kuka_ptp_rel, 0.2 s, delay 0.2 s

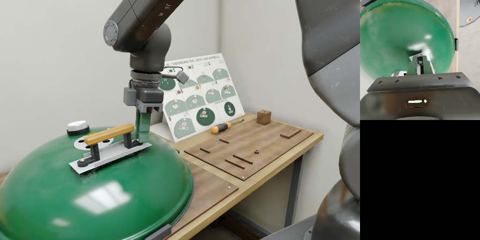R joints -30 33 94 10 49 -67, 474 199 153, -1 15 -99, -100 -1 0, 15. Torso joints 439. Camera -78 359 410, 84 -40 -36, -44 -90 -2

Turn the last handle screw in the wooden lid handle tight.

PTP_REL {A1 -0.14, A2 1.63, A3 -2.82, A4 -0.77, A5 4.45, A6 -21.42}
